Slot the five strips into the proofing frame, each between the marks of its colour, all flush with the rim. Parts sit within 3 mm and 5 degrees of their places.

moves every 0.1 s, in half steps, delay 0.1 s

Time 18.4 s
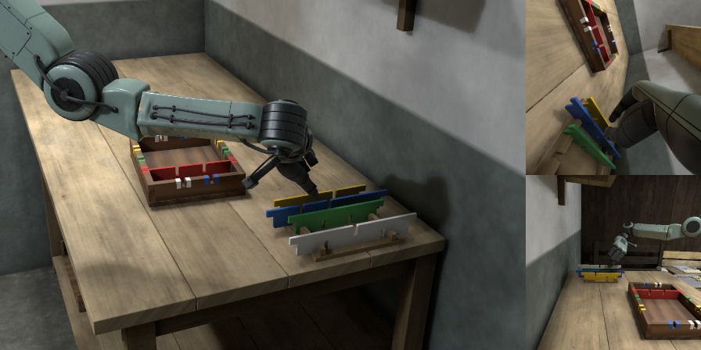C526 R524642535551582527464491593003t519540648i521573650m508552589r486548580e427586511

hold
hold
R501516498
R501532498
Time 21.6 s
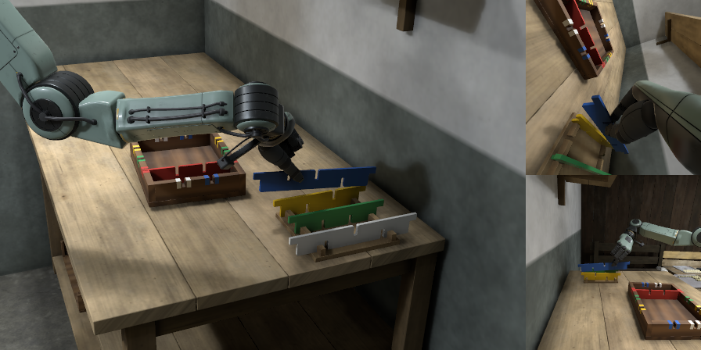C526 R517637543554582520476492597000t519545649i522565650m508553577r486550569e415597516

R459494544503532499500t502511496m500501499r500502499
R454498551503538497500
R450500556501542496500
R446500561501546496500
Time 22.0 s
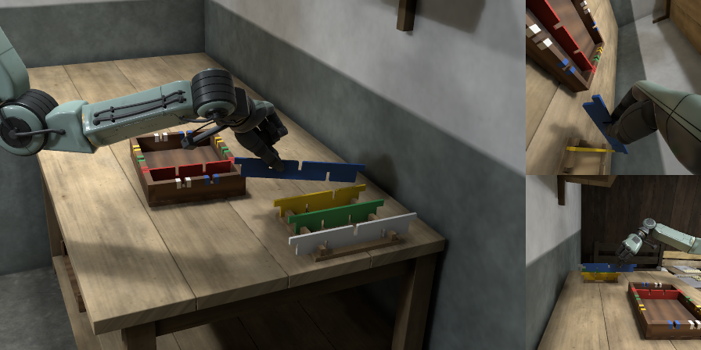C526 R508636552558581507502490600000t519545649i522565650m508554576r486552567e398608523

R445502564502550494500
R449500559502546494500
R454500553501540496500
R458500548501538496500
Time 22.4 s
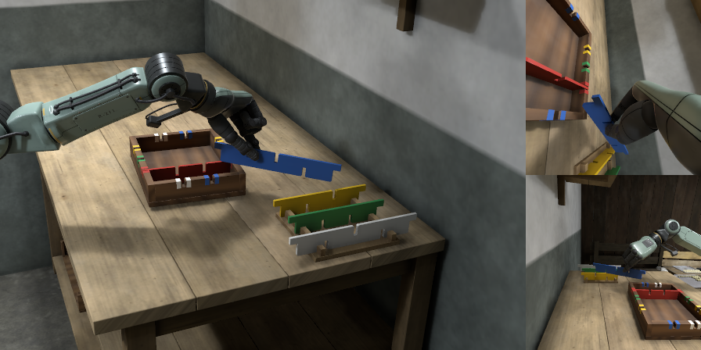C526 R497636564559580486536489593000t519545648i522565650m508554576r486552567e376615529

R460500547500536496500
R463500546500534496500
R464500544501534496500
R464502544501534498500
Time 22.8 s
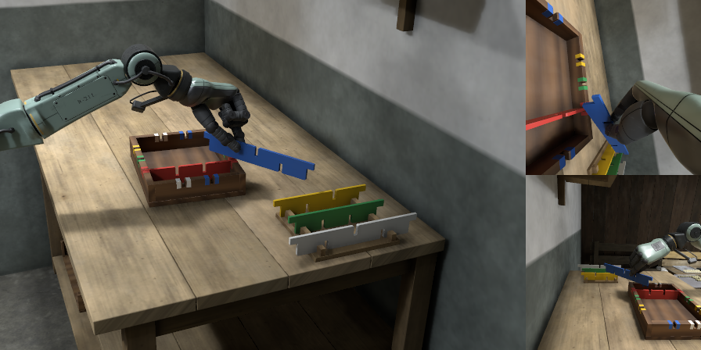C526 R488636574555578471560488579000t519545648i522565650m508554576r486552567e366616531

R463500546499534497500
R462498547499536497500
R460500549499540497500
R455502555499544497500
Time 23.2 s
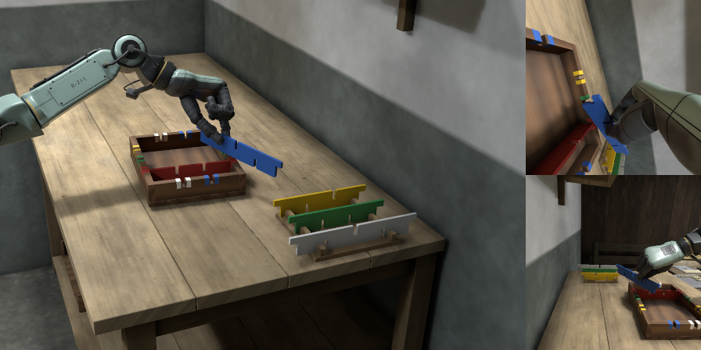C526 R479636583546577457579486560000t519545648i522565650m508554576r486552567e365616534

R449500564497548497500
R446500567497544497500
R445504564498534499500
R455508549499520502500
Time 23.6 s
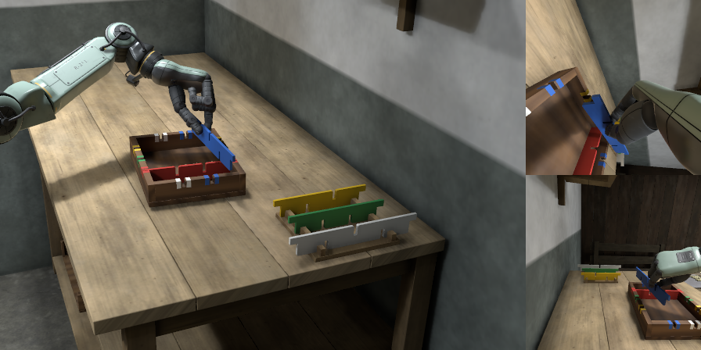C526 R467636597533576443593484532000t519545648i522565650m508554576r486552567e370614547

R471512530
R487512512
R497506503
hold
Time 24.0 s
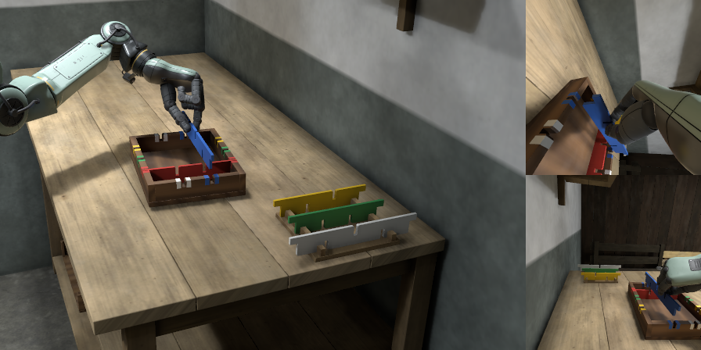C526 R461638602529576441595484526000t519545648i522565650m508554576r486552567e371612553

hold
R500508500500502500500
R502516501500504500500
R502520501
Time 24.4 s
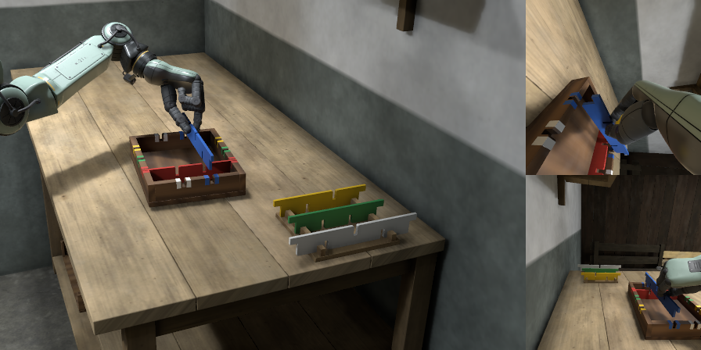C526 R461639602528576441595485525000t519545648i522565650m508554576r486552567e372612553

R500520500
R498520499
R500518500
R500510500
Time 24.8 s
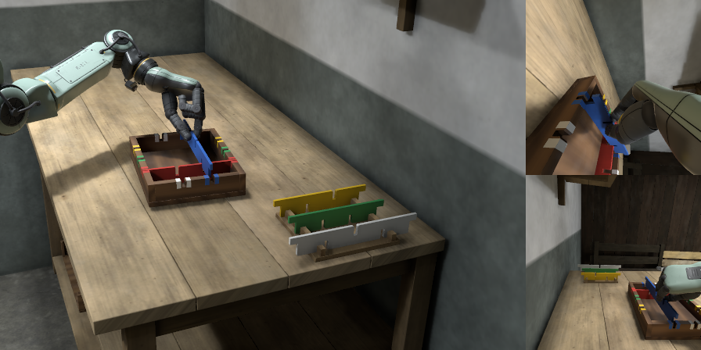C526 R461644602527576441596485525000t519545648i522565650m508554576r486552567e372612553

hold
R499500502502500501500t503511497
hold
hold
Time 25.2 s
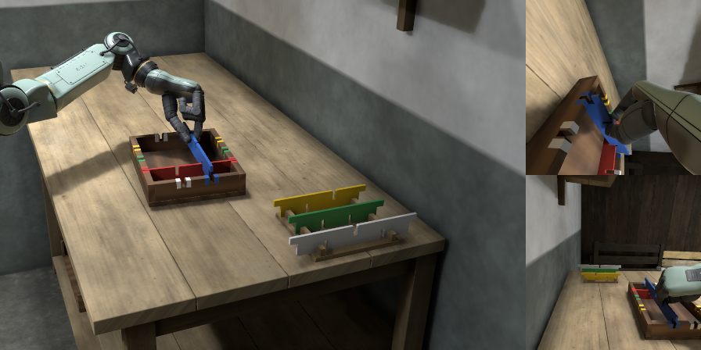C526 R461645603527576441596485525000t519545649i522565650m508554576r486552567e371612553

hold
hold
R499498502
R499500502
R499504502
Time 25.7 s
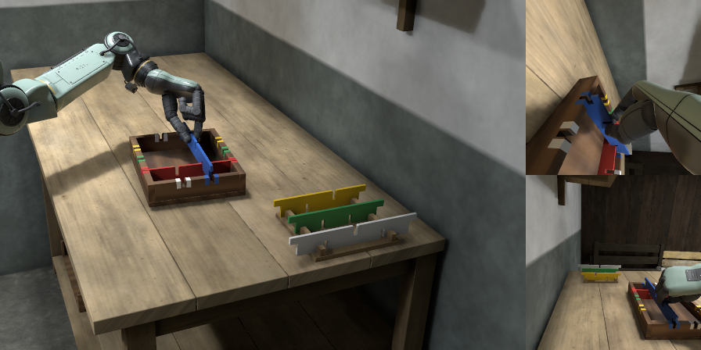C526 R461645603527576441596485525000t519545649i522565650m508554576r486552567e372612553

R499508502
R499510502
R499510502
R499510502
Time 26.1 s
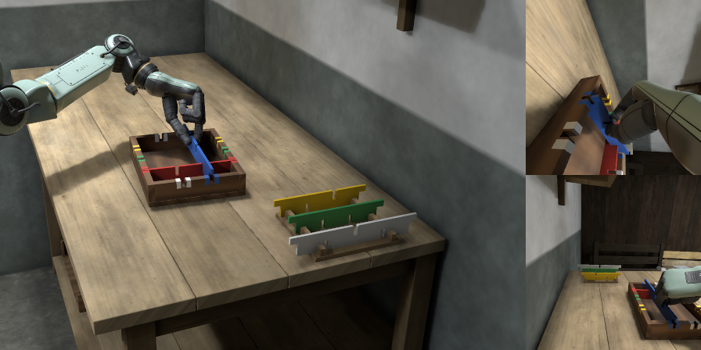C526 R461647603527576441596485525000t519545649i522565650m508554576r486552567e371612553

R499510502
R500510500
R500510500
R498512499
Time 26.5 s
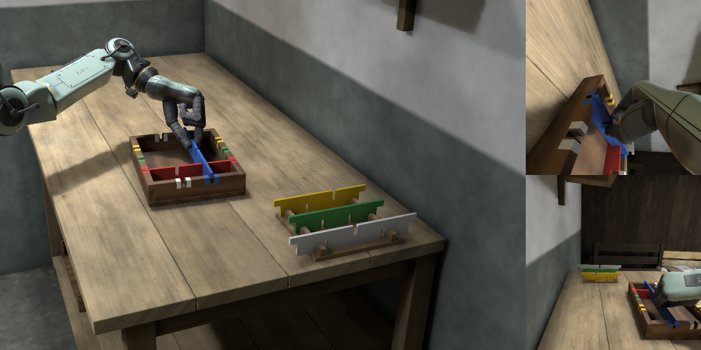C526 R461648603527576441596485525000t519545649i522565650m508554576r486552567e371612553

R498512499
R500510500
hold
hold
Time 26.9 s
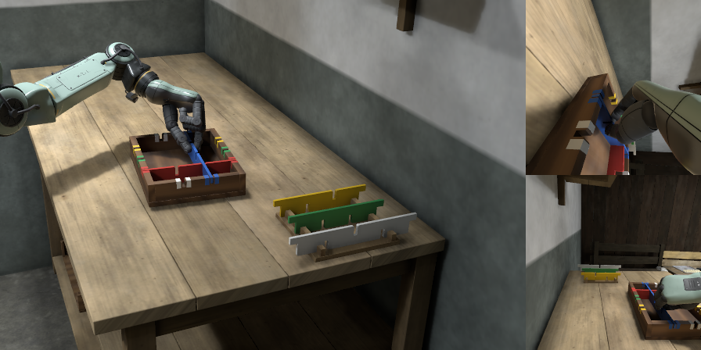C526 R461651603527576441596485525000t519545649i522565650m508554576r486552567e371612553

Rt502508498i501492498
Rt501503499i501497499
Rt500499500i500501500
hold
Rt500499500
Ri500501500
Rt500497500i499503500
Rt500495499i499507499m500498503r500498503
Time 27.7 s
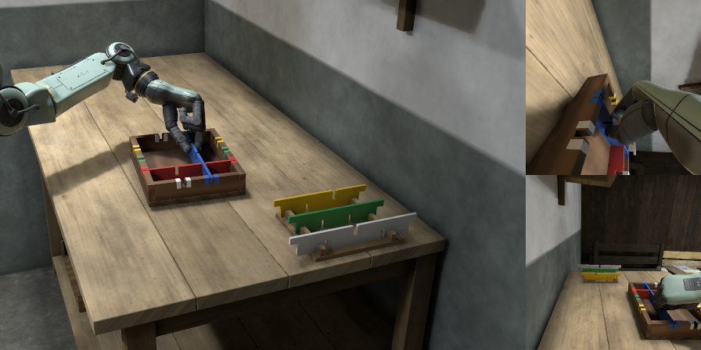C526 R461651603527576441596485525000t519543649i522567651m508554576r486552567e371612553

Rt500496500m500499504r500497507
Rt500499500i499504500m500499509r500497508
Rm500501506r500498508
Ri500499500m500500503r500499505
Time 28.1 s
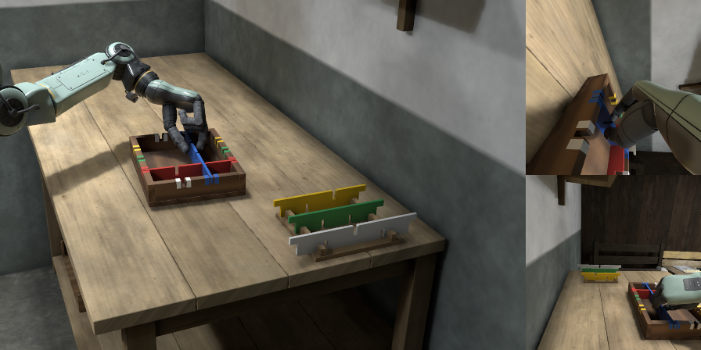C526 R461651603527576441596485525005t519539649i521573650m508553579r487550572e371612553

Ri500499500m500500503r500500504
Rm500500503
hold
Rm500500503
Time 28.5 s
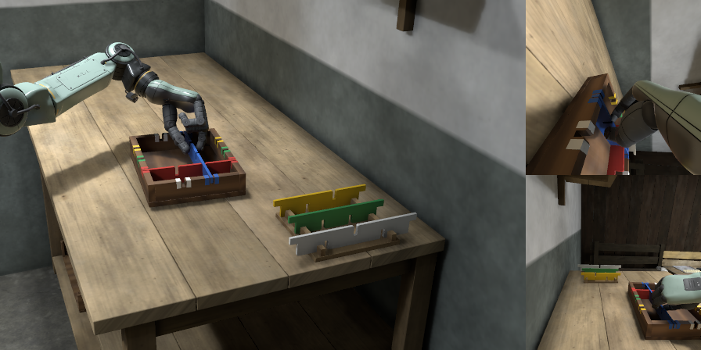C526 R461651603527576441596485525004t519540649i521573650m508553586r487549579e371612553

R500490500e500490500
R500474500e500474500
R500458500m500500501e500462500
R498452499e500458500
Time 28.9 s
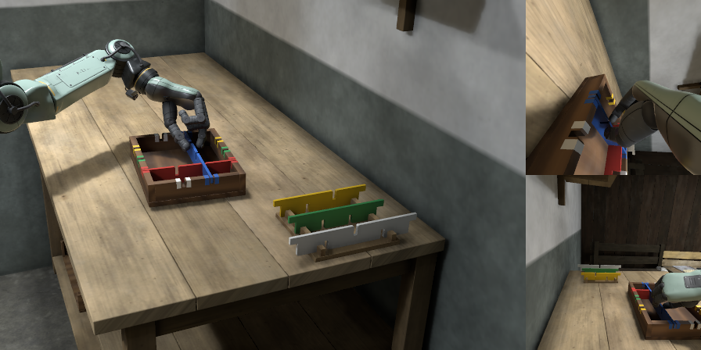C526 R461649603527576441596485525004t519540649i521573650m508553588r487549580e371610553

R498452499e500458500
R500458500e500458500
R502470501e502458501
R500486500e500474500
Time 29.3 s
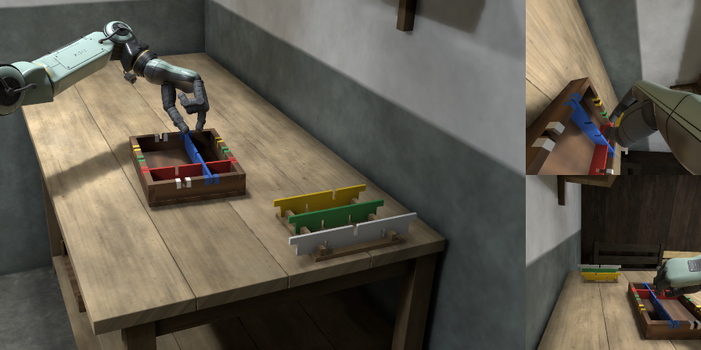C526 R461638603527576441596485525004t519540649i521573650m508553589r487549580e371600553

hold
hold
hold
hold
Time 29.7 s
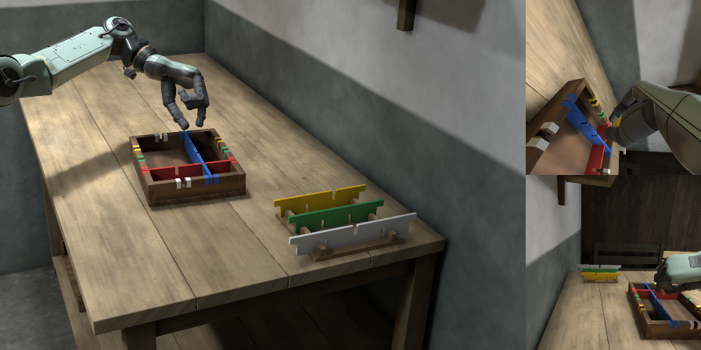C526 R461636603527576441596485525004t519540649i521573650m508553589r487549580e371597553

R515496482507500494500
R533492466516500487500
R538490453529502475500
R537492450542504463500
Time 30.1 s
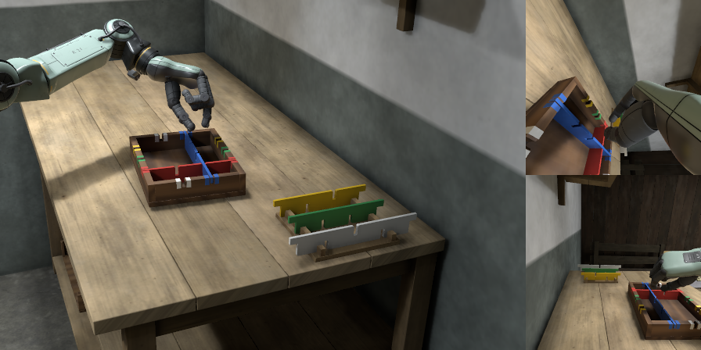C526 R466635598532579448594476523004t519540649i521573650m508553589r487549580e370598549

R531494454550504459500
R526494461552504460500
R525496463549506463500
R525498465547506467500
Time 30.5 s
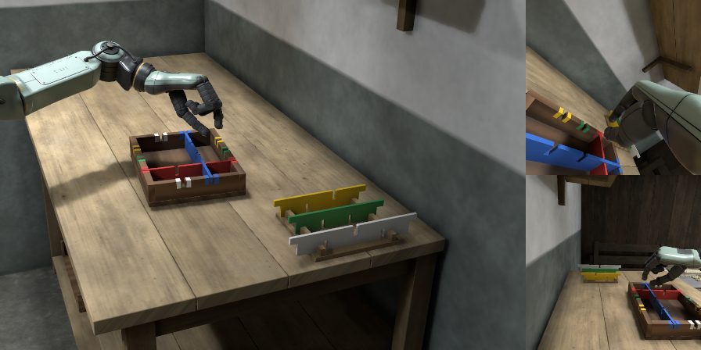C526 R474634590554581476584446504004t519540649i521573650m508553589r487549580e361601534

R525500465546506471500
R527502463547506473500
R527502463546506475500
R530500460548508480500
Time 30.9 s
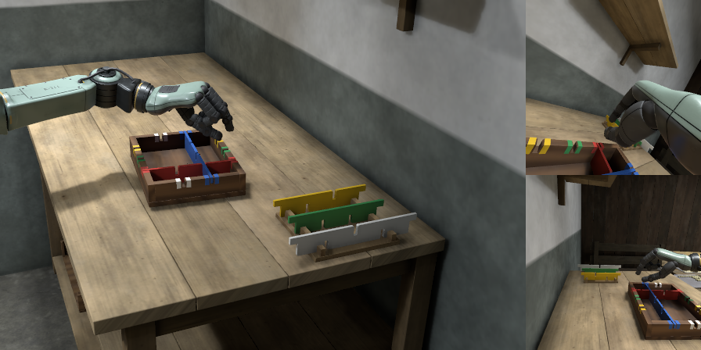C526 R480633583569572501571433478004t519540649i521573650m508553589r487549580e356602528

R540500453556512483500
R549502446560516489500
R559500437561520502500
R561498436555522513500
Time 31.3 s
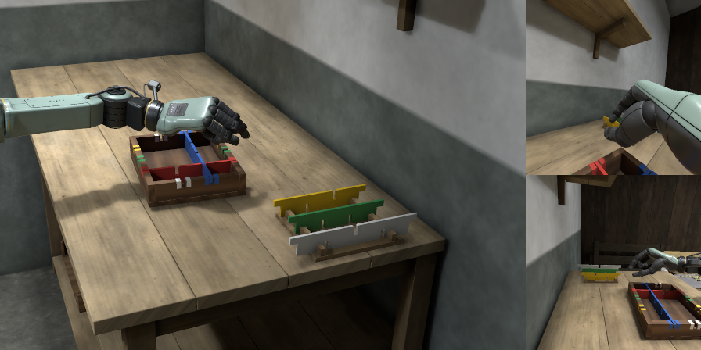C526 R490633573577560523561444444004t519540649i521573650m508553589r487549580e356602527

R553496448537522521500
R544496459521522528500
R540494464516520530500
R544494464511524537500
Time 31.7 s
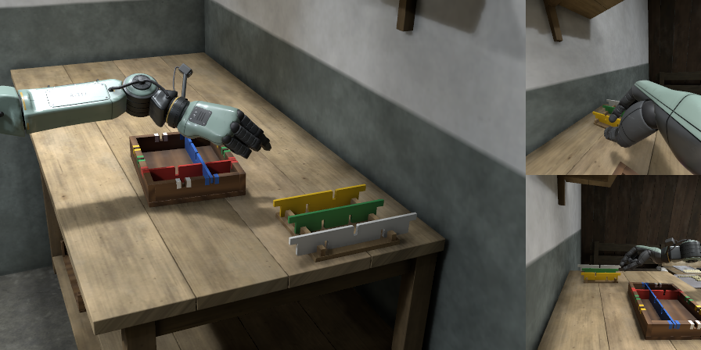C526 R501633562570566527557471423004t519540649i521573650m508553589r487549580e363602530

R550494459505528547500
R551496462500530549500
R545498466494528547500
R539500470491528546500
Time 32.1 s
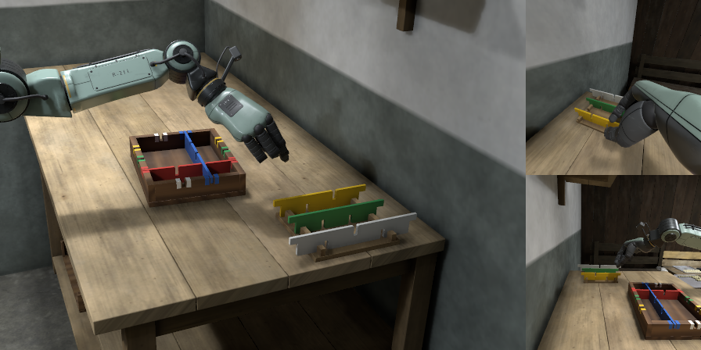C526 R511633553551584518545492411004t519540649i521573650m508553589r487549580e382598537

R537504471489526539500
R533512476490520531500
R530518477490516526500
R528518477491516522500
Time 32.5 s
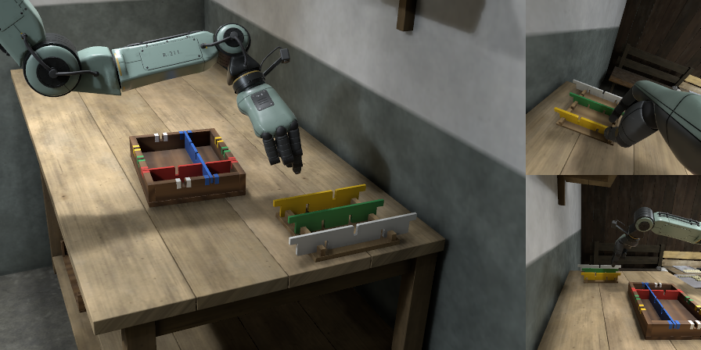C526 R518636547528596505531496405004t519540649i521573650m508553589r487549580e405587544

R520524482494512515500
R513530490495504507500
R504520495497500503500
hold
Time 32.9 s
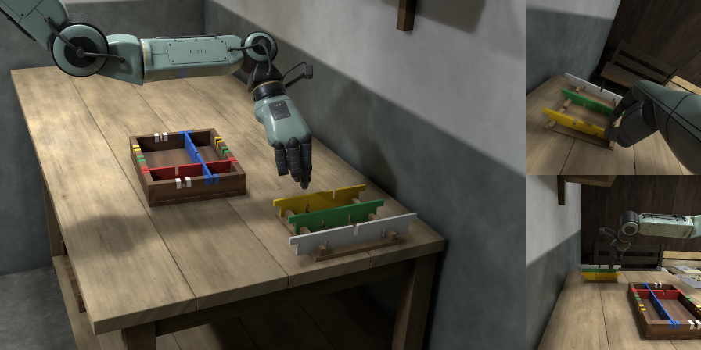C526 R521642543519598499525494403004t519540649i521573650m508553589r487549580e417578546

hold
hold
R500518500
R499534497
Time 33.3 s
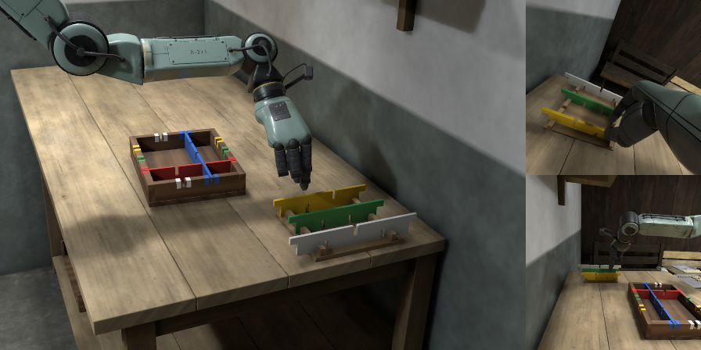C526 R521642543519598499525494403004t519540649i521573650m508553589r487549580e417578546

R499536497
R500530500
R500524500
R500518500
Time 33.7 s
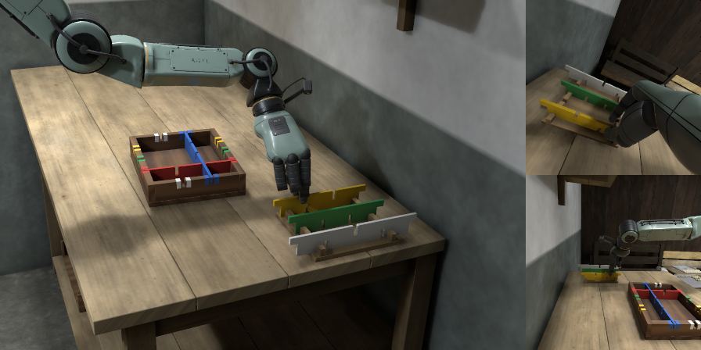C526 R521650543518598499525494403004t519540649i521573650m508553589r487549580e419577547

R500510500500502500500
hold
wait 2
Rt500504500i500496500
Rt501505500i501495500
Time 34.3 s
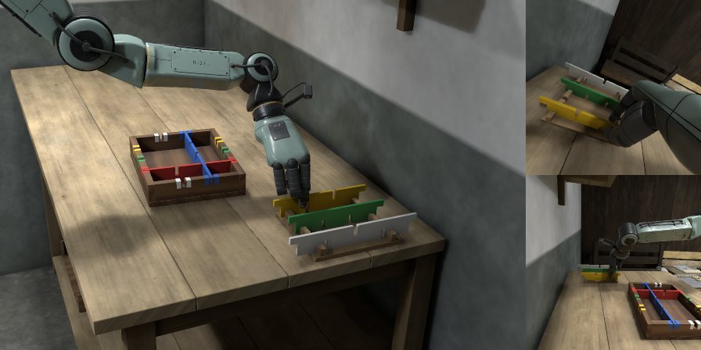C526 R521652543518598498524494403004t519540649i521573650m508553589r487549580e420576547

Ri501494500
Rt500505500i501494500
Rt500505500i501494500
Rt500502499i500497499
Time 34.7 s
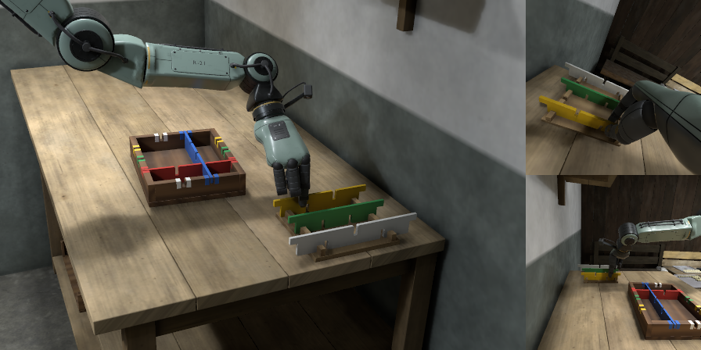C526 R521652543518598498524494403000t520545649i522567651m508553589r487549580e420576547

Rt501506498i501494497m500499498r500500498
Rt501509496i501490495m500500496r500500496
R500492500t502511496
R500474500t501512496i502489496m500500496r500500496
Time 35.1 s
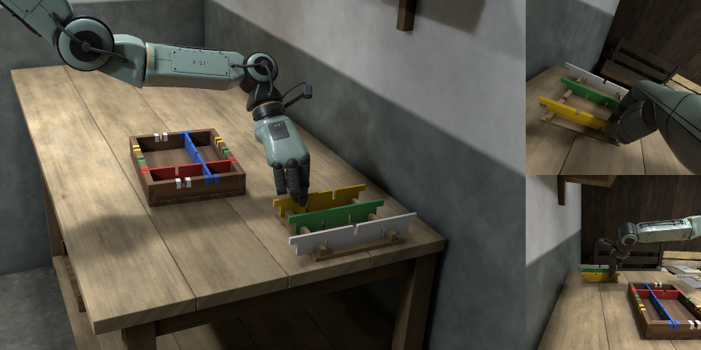C526 R521652543518598498524494403000t519545649i522566650m508552587r487549578e420576547

R493454506t501511497m500500496r500500497
R482436519r500500497
R464436542m500500496r500501497
R441456569
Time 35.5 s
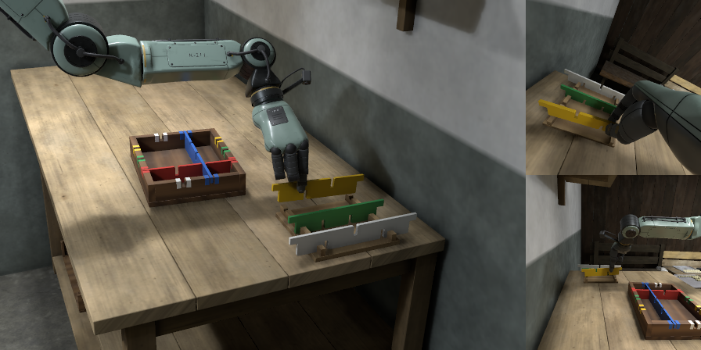C526 R520642544519598499524494403000t519546648i522566650m508553582r487549573e416579547

R425476587i502488496m500500496r500501497
R419492593
R424500584500490500500m500501497r500501497
R436502570502470501500
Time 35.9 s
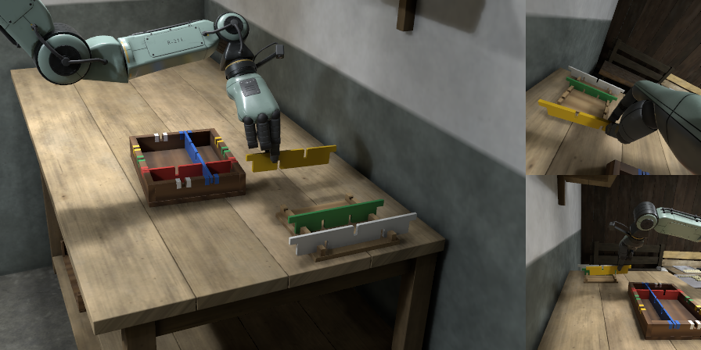C526 R504635562519598498524494403000t519546648i522566650m508553578r487550570e405585552

R450502551502452501500
R465502534502442501500t502511497m500500499r500501499
R478500524502438501500
R481500521503436499500
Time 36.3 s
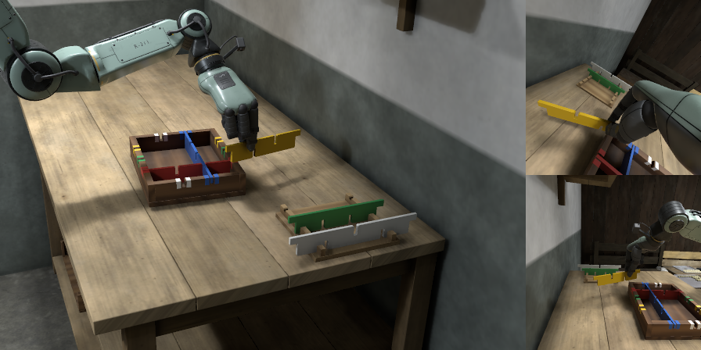C526 R493636574518598505554494416000t519546649i522566650m508554576r486551568e390593549

R481502521503436499500
R481500521503436499500
R481500521503436499500
R481500521503436499500
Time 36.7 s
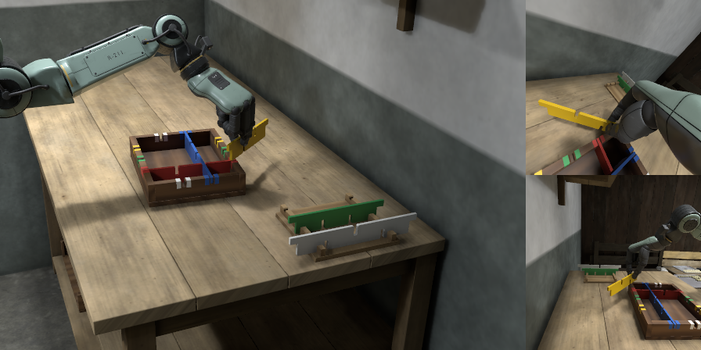C526 R489636579514598514587495451000t519547649i522566651m508554576r486552568e379598540

R483500521504436500500
R483500521504438500500
R483500521504440500500
R484500519504440500500
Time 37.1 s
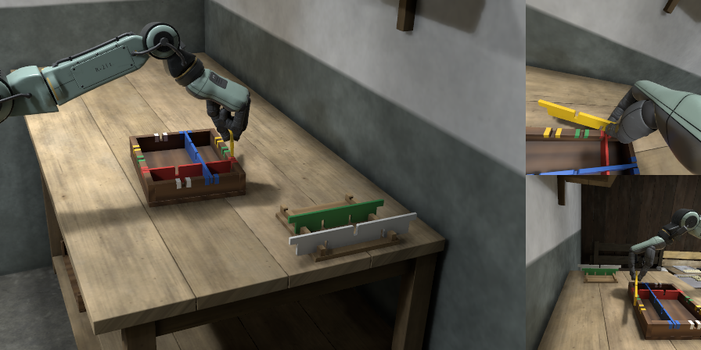C526 R484636584505598520600495496000t519547649i522566651m508554576r486552568e374600535

R484500519504438501500
R485500522504436501500
R484500524504436501500
R484500524502436501500
